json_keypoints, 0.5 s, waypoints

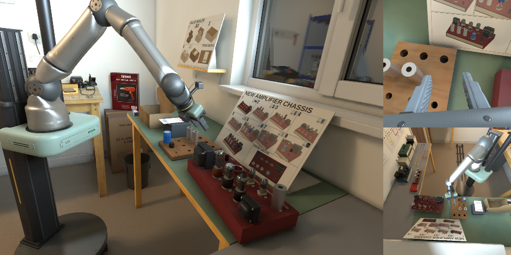R 645 147 139, 36 55 -75, 84 -54 1, 43. Base. Camera 818 -646 411, -24 91 -33, 96 28 6
{"arm": {"points": [601.9, 80.4, 229.5, 618.7, 163.7, 139.1, 671.7, 129.7, 139.6]}, "base": [0.0, 0.0, 0.000]}

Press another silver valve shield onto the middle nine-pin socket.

{"arm": {"points": [563.3, 134.7, 184.9, 570.8, 220.3, 95.4, 627.1, 192.2, 95.4]}}
